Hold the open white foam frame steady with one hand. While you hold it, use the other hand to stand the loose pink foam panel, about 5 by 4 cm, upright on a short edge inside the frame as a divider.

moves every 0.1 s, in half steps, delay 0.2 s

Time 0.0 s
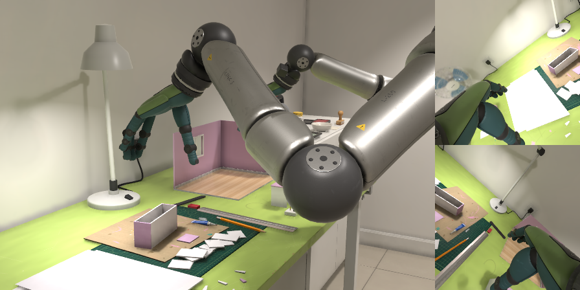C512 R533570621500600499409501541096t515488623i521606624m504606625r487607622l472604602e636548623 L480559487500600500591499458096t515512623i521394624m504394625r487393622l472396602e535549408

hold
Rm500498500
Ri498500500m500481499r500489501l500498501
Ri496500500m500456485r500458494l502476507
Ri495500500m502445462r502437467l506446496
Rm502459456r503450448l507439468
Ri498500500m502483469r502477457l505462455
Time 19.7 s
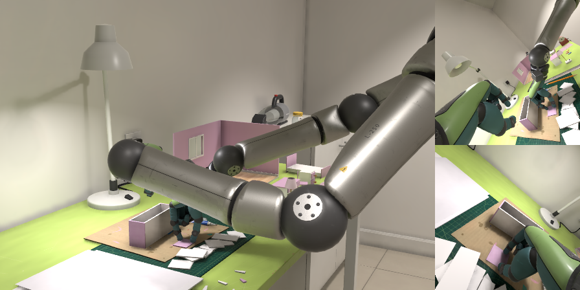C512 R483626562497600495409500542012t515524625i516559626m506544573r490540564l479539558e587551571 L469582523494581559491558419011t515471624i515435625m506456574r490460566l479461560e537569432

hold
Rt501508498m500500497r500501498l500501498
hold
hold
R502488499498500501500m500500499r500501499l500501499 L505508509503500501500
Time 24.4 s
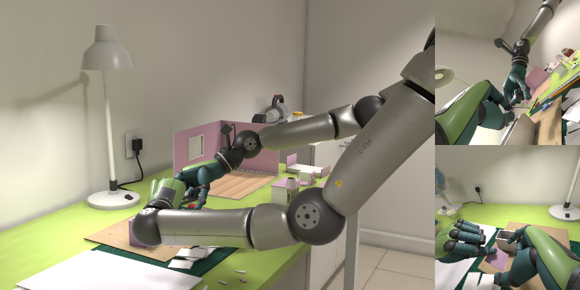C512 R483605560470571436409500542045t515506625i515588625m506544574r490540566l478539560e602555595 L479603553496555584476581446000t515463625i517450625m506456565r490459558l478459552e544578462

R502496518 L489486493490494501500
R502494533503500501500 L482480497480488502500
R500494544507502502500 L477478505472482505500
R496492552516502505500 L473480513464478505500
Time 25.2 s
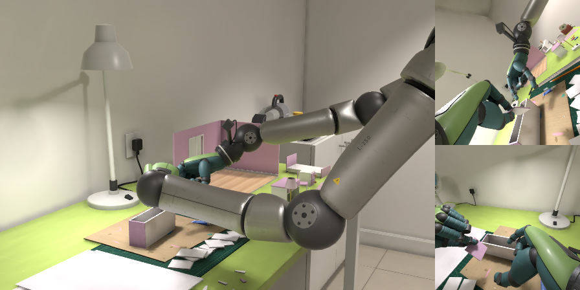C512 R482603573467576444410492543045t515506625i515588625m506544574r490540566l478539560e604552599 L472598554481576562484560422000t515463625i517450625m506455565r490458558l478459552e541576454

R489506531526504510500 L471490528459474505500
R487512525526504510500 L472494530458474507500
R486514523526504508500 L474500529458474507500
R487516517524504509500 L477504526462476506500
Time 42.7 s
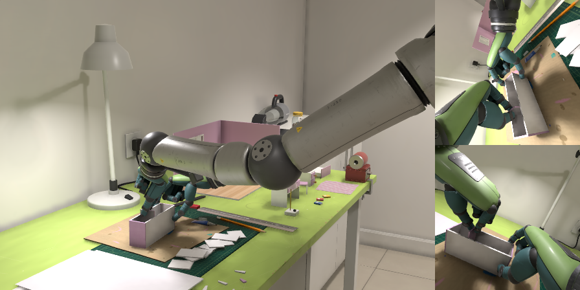C512 R471619584452586481416462538026t515521624i515581626m506544566r490542559l478540554e592554581 L460611567461591512479504402000t515462625i517449625m506455565r490458557l478459552e528559477

L500512500500506500500
L500510500
L500512500500502500500
L500512500500502500500
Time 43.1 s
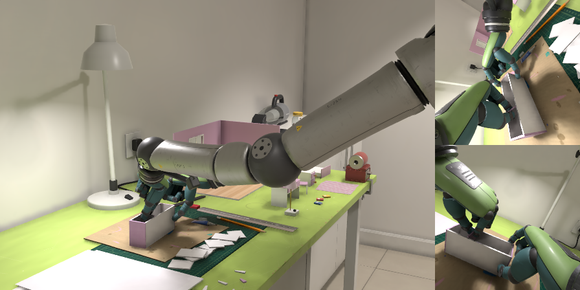C512 R471619584452586481416462538026t515521624i515581626m506544566r490542559l478540554e592554581 L461614567461591514474504404000t515462625i517449625m506455565r490458557l478459552e528558479

L500512500
L500510500
L500512500
L499512498
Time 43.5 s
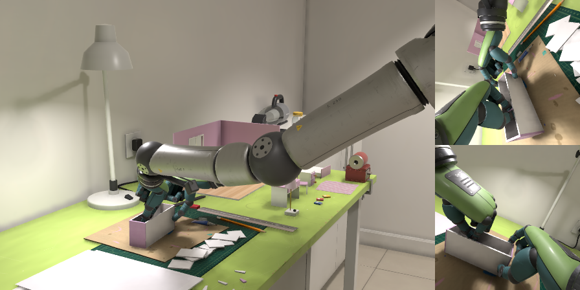C512 R471619584452586481416462538026t515521624i515581626m506544566r490542559l478540554e592554581 L461616567462591515472504404000t515462625i517449625m506455565r490458557l478459552e529558480

L500510500
L500512500
L500500500
hold
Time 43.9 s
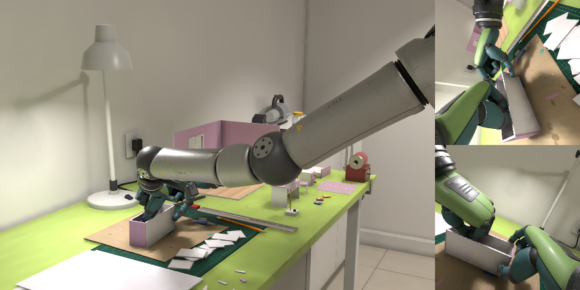C512 R471619584452586481416462538026t515521624i515581626m506544566r490542559l478540554e592554581 L460619567461591515472504404000t515462625i517449625m506455565r490458557l478459552e529558481

hold
hold
hold
hold
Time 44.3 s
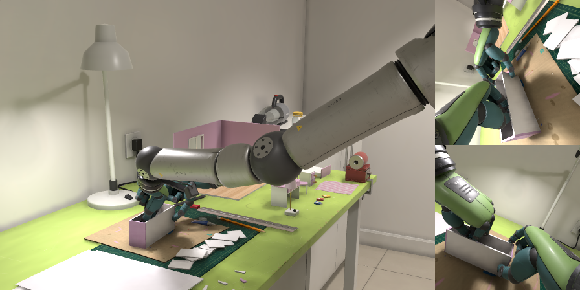C512 R471619584452586481416462538026t515521624i515581626m506544566r490542559l478540554e593554581 L460618567462591515472504404000t515462625i517449625m506455565r490458557l478459552e529558481

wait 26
Lt502491497
Lt501496499i500502499
Lt500501500i500499500
Lt500501500
Lt500501500i500497501
Lt501501499
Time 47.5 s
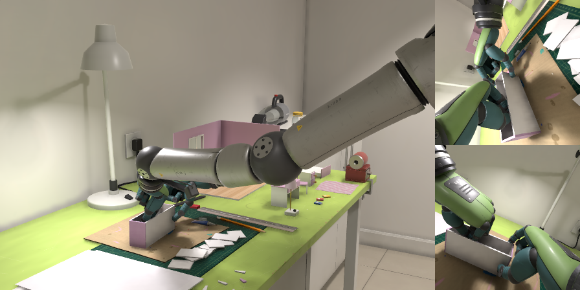C512 R471619584452586481416462538026t515521624i515581626m506544566r490542559l478540554e593554581 L460618567462591515472504404000t515464625i517450625m506455565r490458557l478459552e529558481

Lt501503499i499493501
Lt500507500i498489500m500501504r500500502l501502503
Lt500505500m500501507r500502506
Lt500501500i499494499m500501507l500501505
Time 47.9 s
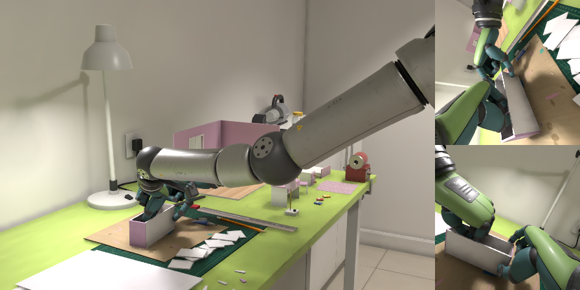C512 R471619584452586481416462538026t515521624i515581626m506544566r490542559l478540554e593554581 L460619567462591515473504404001t515467624i517446626m506455565r490458557l478459552e529558481

Lt500498500m500500505r500500504
Lr500500502l500500504
Lt500498500r500500502
L500496500m500500501r500500502
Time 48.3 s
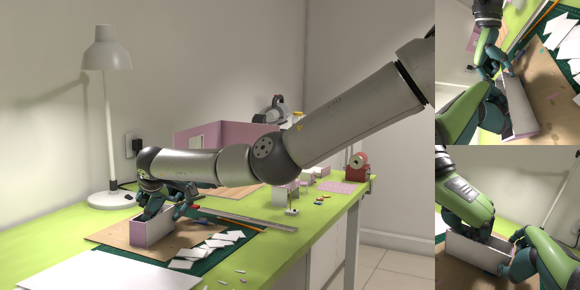C512 R471619584452586481416462538026t515521624i515581626m506544566r490542559l478540554e593554581 L460619567462591515473504404006t515469625i516438626m506457573r490459563l478460558e529558481

L500490500r500500502
L500482500
L500474500
L500466500
L500458500
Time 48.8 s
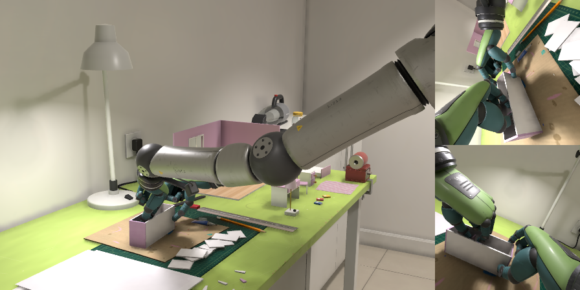C512 R471619584452586481416462538026t515521624i515581626m506544566r490542559l478540554e593554581 L461616567462591515472504404005t515468625i516438626m506457574r490459566l478461559e529558480

L500454500
L498454501
L496460495
L497468490
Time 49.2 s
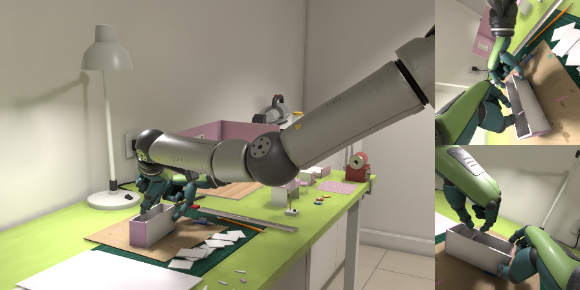C512 R471619584452586481416462538026t515521624i515581626m506544566r490542559l478540554e593554581 L461608567461591515473504404005t515468625i516438626m506457574r490459566l478461559e527558477

L497482490
hold
hold
L501500502
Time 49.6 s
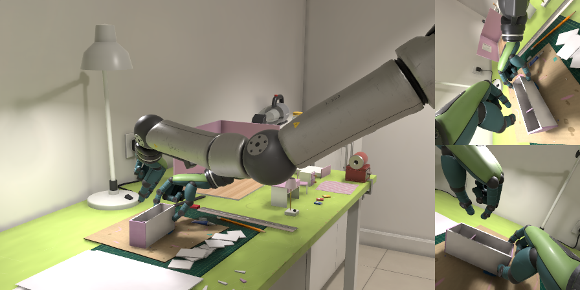C512 R471619584452586481416462538026t515521624i515581626m506544566r490542559l478540554e593554581 L460601565461591515473504404005t515468625i516438626m506457574r490459566l478461559e526556475

Rt500504500
Rt500502500i500498500 L503498495
Rt500499500i500501500 L504496486
L507494477
Rt500498500i500502500 L510494472
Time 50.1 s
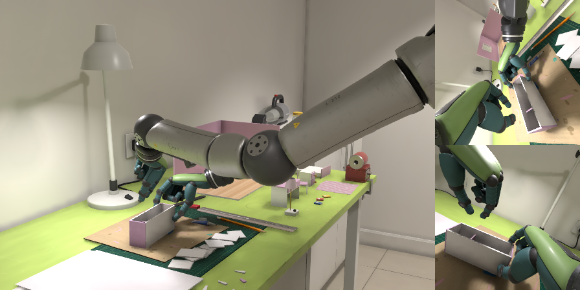C512 R471619584452586481416462538027t515520624i515581626m506544566r490542559l478540554e593554581 L460600564461591515472504404005t515468625i516438626m506457574r490459566l478461559e526557473

Rt500498500i500502500 L512492465
Rt500495500i500505500 L515490462
R503490501t500487500i500508500m500500504r500499503l500500502 L514488460
R506476504i500506500m500500506r500498503 L514490460
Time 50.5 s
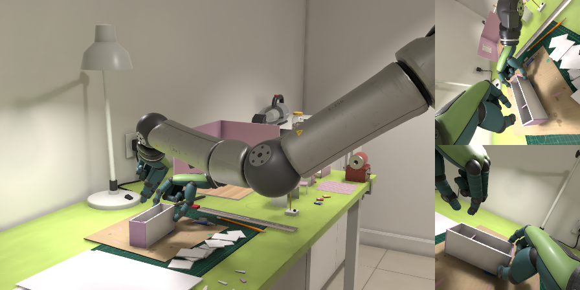C512 R471619584452586481416462538032t515517624i515584626m506544566r490542559l478540554e593554581 L463599557461591515473504404005t515468625i516438626m506457574r490459566l478461559e526560464

R514460510i500501500m500500506r500498503 L512492465
R523446514m500500504r500499503l500500502 L511492469
R531444513 L509494476
R535450510 L505494484
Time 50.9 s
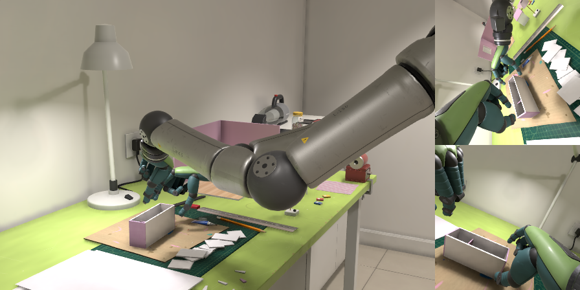C512 R474611586452586481416461538045t515506624i515589626m506544573r490539563l478540556e600557589 L466597549461591515473504404005t515468625i516438626m506457574r490459566l478461559e527562455

R530464507r500501502l501500502 L502498493
R521476506 L501500497
R511486501
Rl500499501
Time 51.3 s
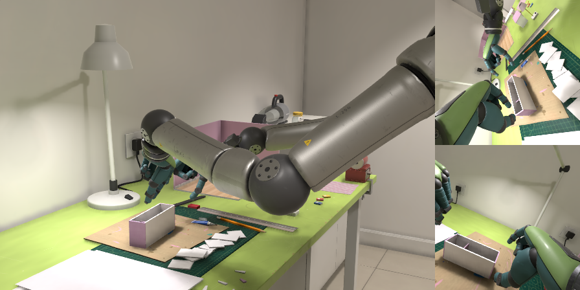C512 R480603588452586481416461538045t515505624i515588626m506543574r490540565l478540558e607559597 L466596547462591515472504404005t515468625i516438626m506457574r490459566l478461559e527562453

hold
hold
R500500500
hold
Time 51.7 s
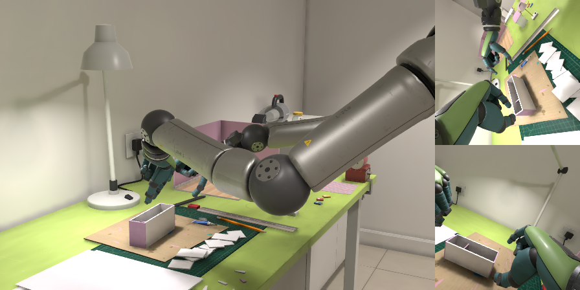C512 R481602588452586481416461538045t515505624i515588626m506543574r490540566l478539560e609559598 L467596547462591515473504404005t515468625i516438626m506457574r490459566l478461559e527562452

hold
hold
hold
hold
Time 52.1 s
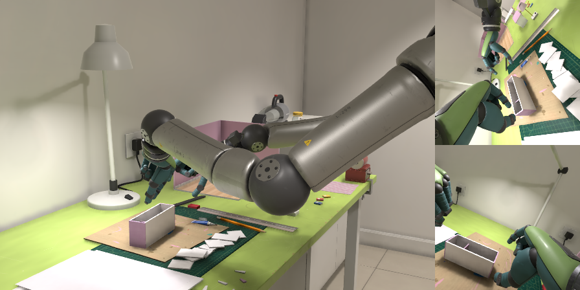C512 R481602588452586481416461538045t515505624i515588626m506543574r490540566l478539560e609559598 L467596547462591515473504404005t515468625i516438626m506457574r490459566l478461559e527562452

hold
hold
hold
hold
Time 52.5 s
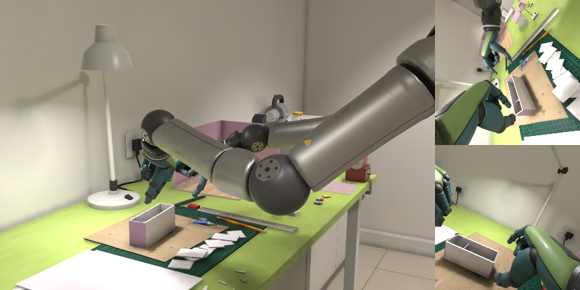C512 R481602588452586481416461538045t515505624i515588626m506543574r490540566l478539560e609559598 L467596547462591515473504404005t515468625i516438626m506457574r490459566l478461559e527562452

done
